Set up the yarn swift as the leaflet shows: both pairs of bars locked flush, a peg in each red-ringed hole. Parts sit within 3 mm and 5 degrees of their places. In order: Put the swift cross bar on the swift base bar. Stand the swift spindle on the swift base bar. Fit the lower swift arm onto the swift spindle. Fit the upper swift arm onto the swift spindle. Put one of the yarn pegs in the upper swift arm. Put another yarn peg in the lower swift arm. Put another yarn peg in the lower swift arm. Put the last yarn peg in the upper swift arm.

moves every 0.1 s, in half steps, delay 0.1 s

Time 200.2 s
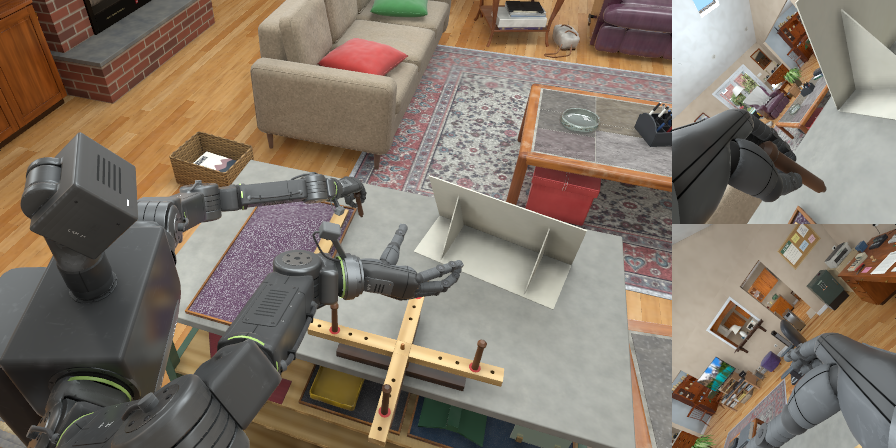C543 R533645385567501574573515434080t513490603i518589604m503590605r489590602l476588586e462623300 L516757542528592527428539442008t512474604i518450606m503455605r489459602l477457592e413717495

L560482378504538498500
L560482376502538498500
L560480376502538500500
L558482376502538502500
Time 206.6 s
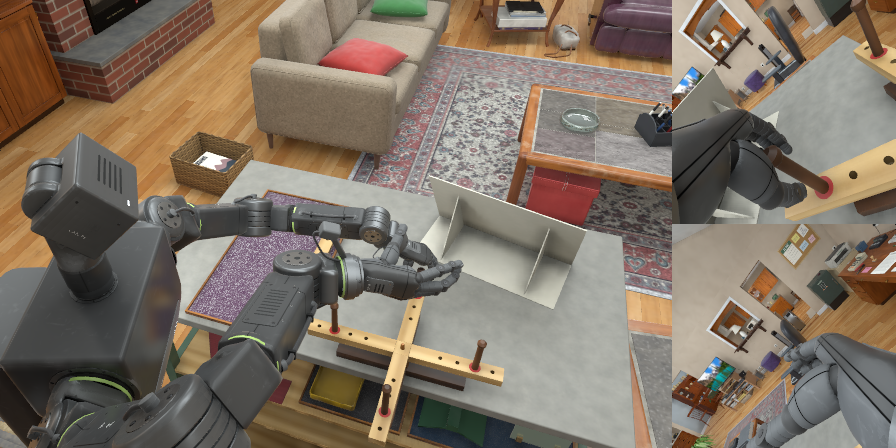C543 R533645385567501574573515434080t513490603i518589604m503590605r489590602l476588586e462623300 L551754470514599500401514509033t512484605i518438606m504438605r489437602l477436591e447716484

L457396487504500486500t500508500i500492499m500492500r500492500l501495500
L430406480507500477500t500513500i500487500m500487500r500487500l501490500
L406420473510500469500t500516500i500484500m500484500r500484500l500488499e413470561
L399430470510500465500l500491498
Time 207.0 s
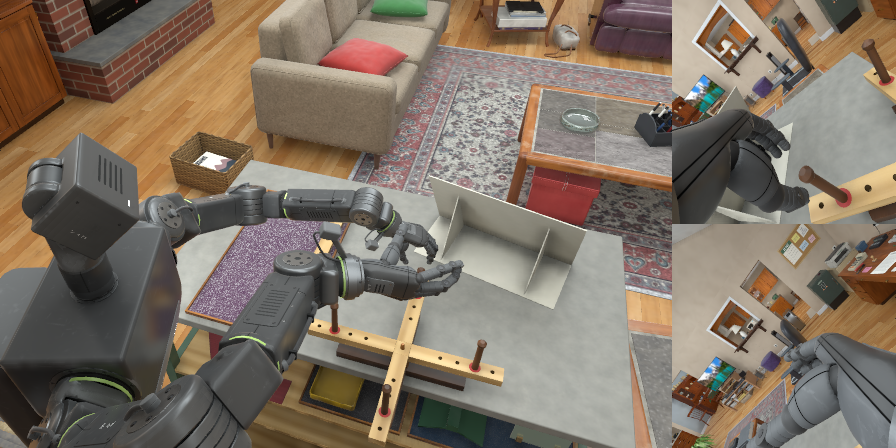C543 R533645385567501574573515434080t513490603i518589604m503590605r489590602l476588586e462623300 L545738469521598502403521509048t512491605i518430605m504430605r489430602l477429592e441712490

L409444472508500469500
L428458474505502476500l500497499
L458476481504502486500
hold
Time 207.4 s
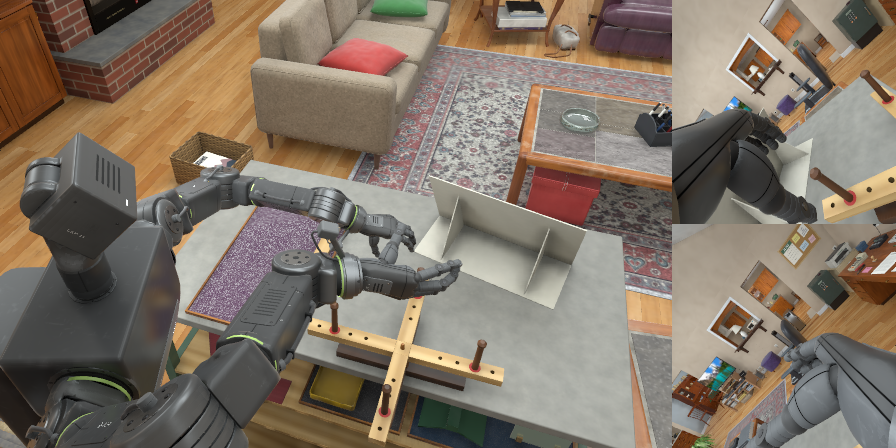C543 R532644386567501574573515434080t513490603i518589604m503590605r489590602l476588586e462623300 L530726465541591507409540510070t512502605i518419605m504419605r489419602l477421590e424706499

hold
hold
hold
hold
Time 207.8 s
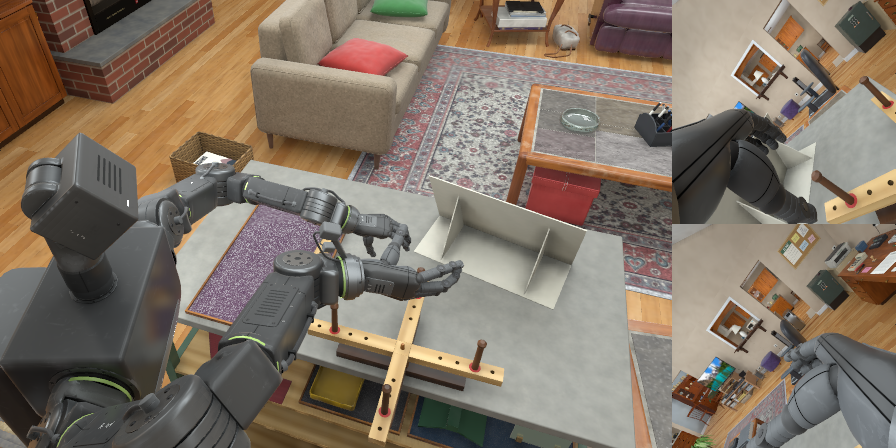C543 R533645385567501574573515434080t513490603i518589604m503590605r489590602l476588586e462623300 L529726464542591508409541511070t512502605i518419605m504419605r489419602l477419589e424706500

hold
hold
hold
hold
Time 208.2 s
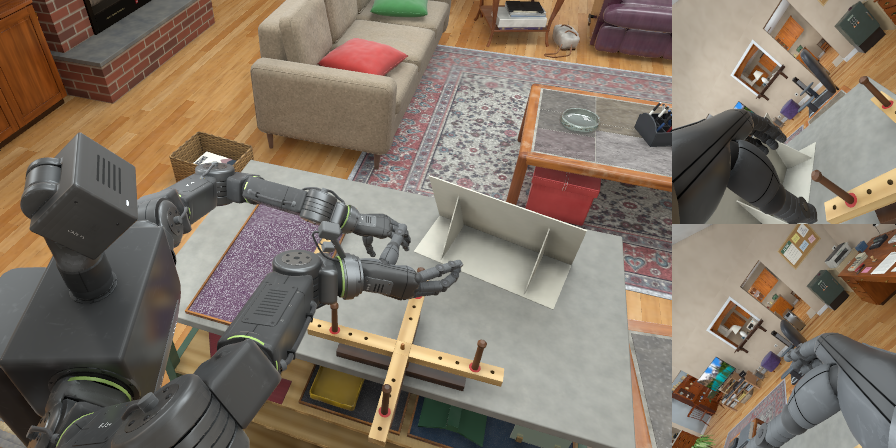C543 R532645385567501574573515434080t513490603i518589604m503590605r489590602l476588586e462623300 L529726464542591508409541511070t512502605i518419605m504419605r489419602l477419589e424706500

hold
hold
hold
hold
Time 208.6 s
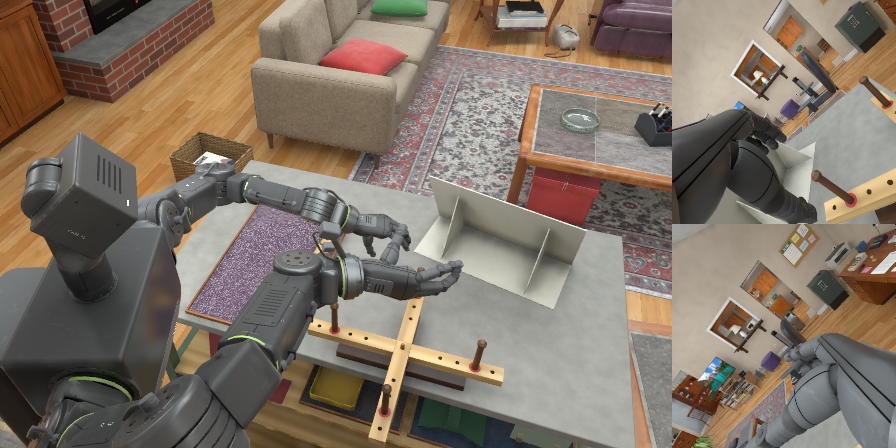C543 R533645385567501574573515434080t513490603i518589604m503590605r489590602l476588586e462623300 L529726464542591508409541511070t512502605i518419605m504419605r489419602l477419589e424706500

hold
hold
hold
hold
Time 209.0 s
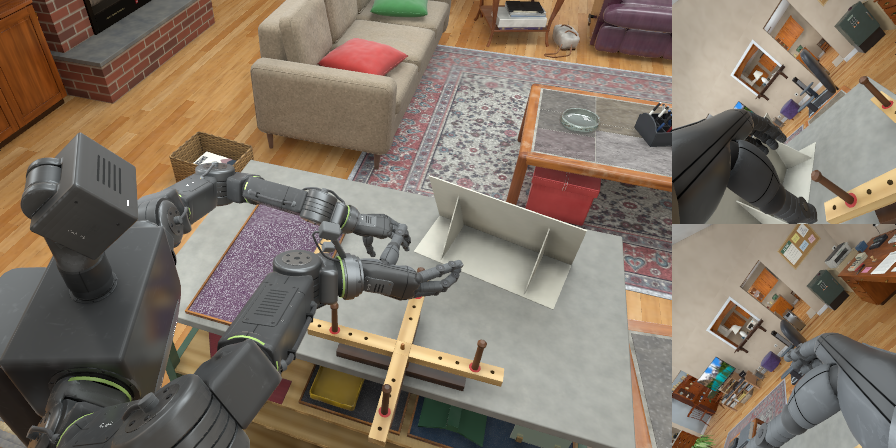C543 R533645385567501574573515434080t513490603i518589604m503590605r489590602l476588586e462623300 L529726464542591508409541511070t512502605i518419605m504419605r489419602l477419589e424706500

done
